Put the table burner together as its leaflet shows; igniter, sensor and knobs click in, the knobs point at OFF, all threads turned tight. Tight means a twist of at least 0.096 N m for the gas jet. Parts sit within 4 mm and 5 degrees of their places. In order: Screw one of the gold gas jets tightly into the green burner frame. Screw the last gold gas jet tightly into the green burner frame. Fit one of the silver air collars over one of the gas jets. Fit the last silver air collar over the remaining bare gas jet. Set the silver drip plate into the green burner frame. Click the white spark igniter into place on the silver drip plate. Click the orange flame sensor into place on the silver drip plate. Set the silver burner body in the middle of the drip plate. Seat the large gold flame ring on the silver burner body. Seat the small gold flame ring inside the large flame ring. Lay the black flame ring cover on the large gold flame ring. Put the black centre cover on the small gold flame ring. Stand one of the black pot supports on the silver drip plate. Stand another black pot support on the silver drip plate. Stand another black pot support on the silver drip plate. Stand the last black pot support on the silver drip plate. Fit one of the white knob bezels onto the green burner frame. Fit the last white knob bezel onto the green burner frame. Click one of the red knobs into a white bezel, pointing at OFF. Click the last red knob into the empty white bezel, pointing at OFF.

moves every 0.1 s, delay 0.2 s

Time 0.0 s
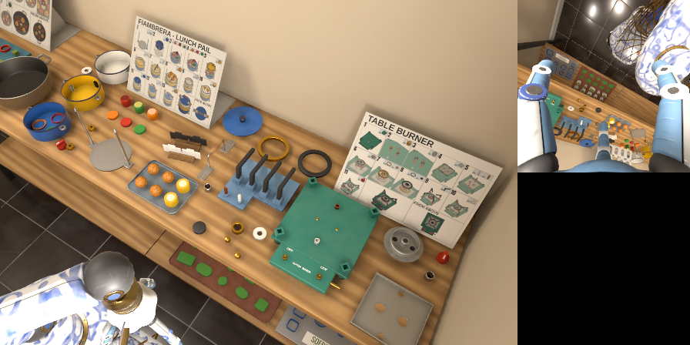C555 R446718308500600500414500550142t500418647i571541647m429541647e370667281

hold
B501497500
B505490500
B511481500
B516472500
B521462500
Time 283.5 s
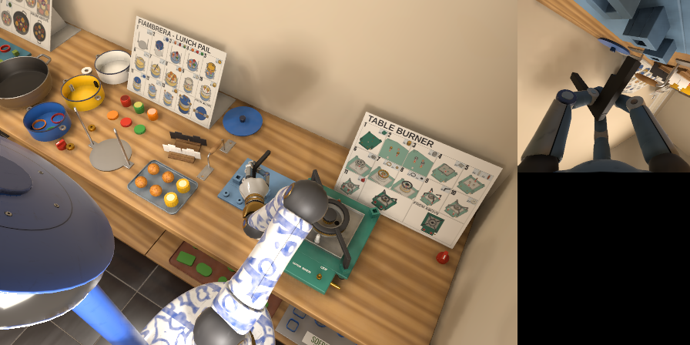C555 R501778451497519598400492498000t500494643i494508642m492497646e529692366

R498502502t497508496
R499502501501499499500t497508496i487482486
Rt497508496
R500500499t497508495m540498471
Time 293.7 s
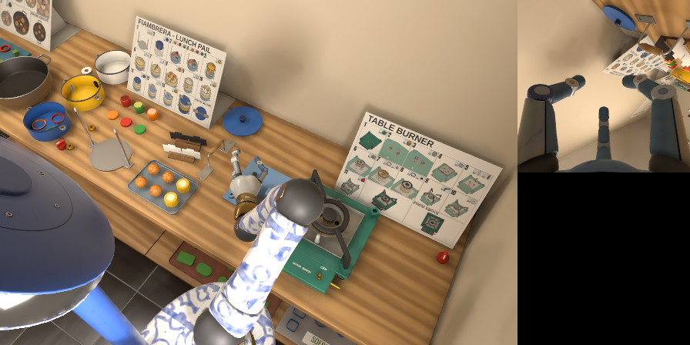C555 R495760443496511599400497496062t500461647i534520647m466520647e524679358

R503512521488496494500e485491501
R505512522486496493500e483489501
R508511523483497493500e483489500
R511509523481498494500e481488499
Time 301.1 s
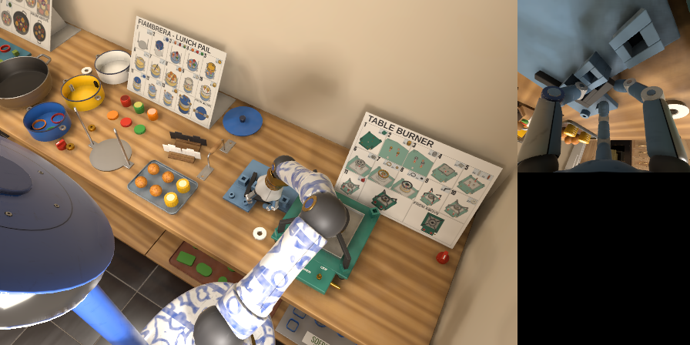C555 R507800433473595517475510404033t500475647i521512647m479512646e538693358

Ri496497500m504498500
Ri495497500m504498500
Ri495497500m504497500
Ri495497500m504497500
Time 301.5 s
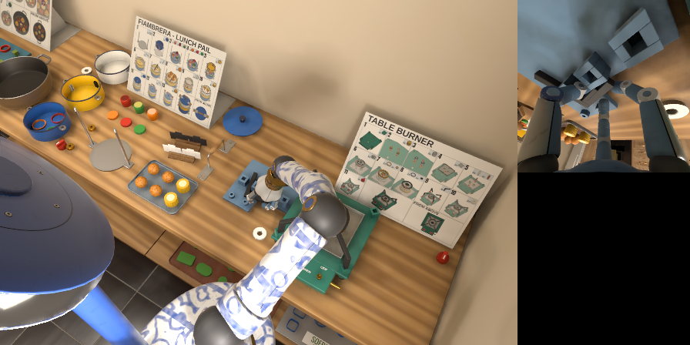C555 R507800433473595517475510404028t500474647i517510647m483510646e538693358

Ri495497500m504497500
Ri495496499m504498500
Ri496497499m504498500
Rt500507498i492494495m507496496
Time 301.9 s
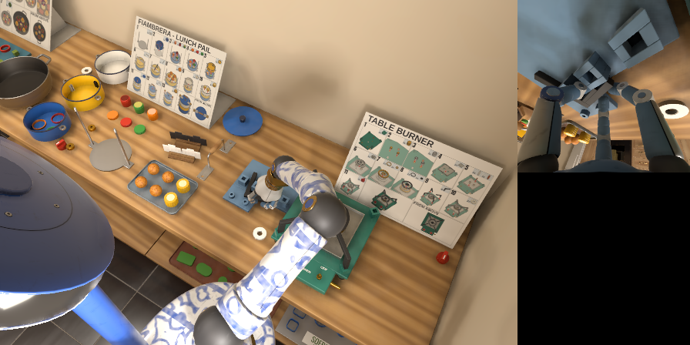C555 R507800433473595517475510404021t500474647i512508648m487507647e538693358

Rt500515494i483489488m515491489
Rt500523489i476485480m522487482
Rt500523489i480486484m519488485
R500497499i482487486
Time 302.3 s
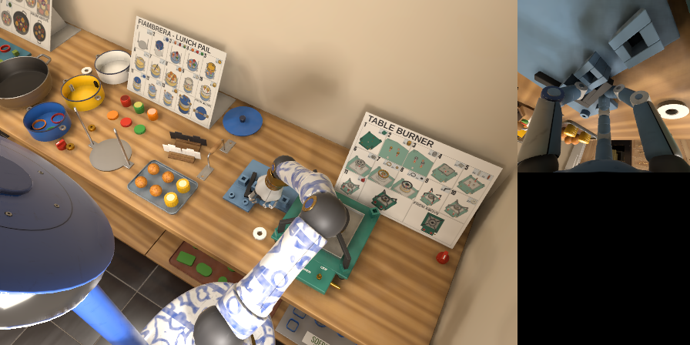C555 R507800433473595517475510404011t500475646i506505644m494505644e538693358

R500493499t500515494i487490491m512492492
R500488500
R500484500
R501482500t500517493i485489489m514490490
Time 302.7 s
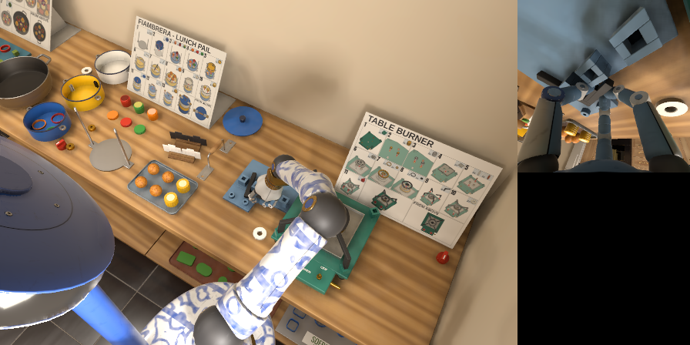C555 R506799433473595517475510404010t500476646i505506644m494505644e538692358

R501481499t500519491i483487486m517489487
R500486499t500522489i481486484m519488485
hold
R500498500
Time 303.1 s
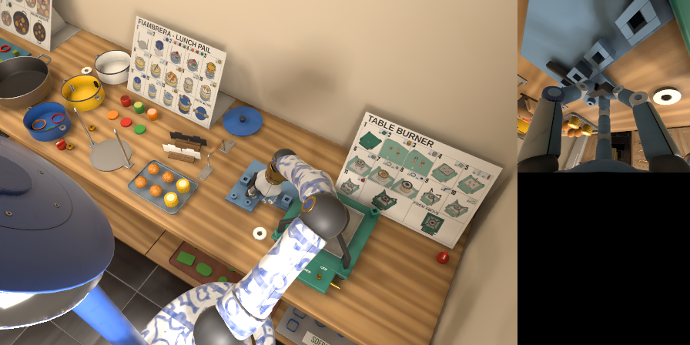C555 R507792433473595516475509404010t500476647i504505644m494505644e537689356

hold
hold
R498491502498500496500
R496484503496500492500
R493480503495500490500
